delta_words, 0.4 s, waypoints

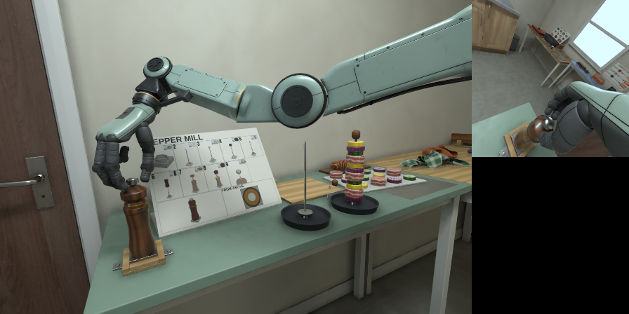R -235 126 484, 0 100 0, -59 0 -81, 37, tips 19 28 149, 31 84 150, 8 84 150, -13 48 80. Base. Camera 325, -1 19 98, 100 6 0

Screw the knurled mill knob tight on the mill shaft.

R right 0 tipaway 0 close 6t500502500i500496500m500496500r500501500 B500500500
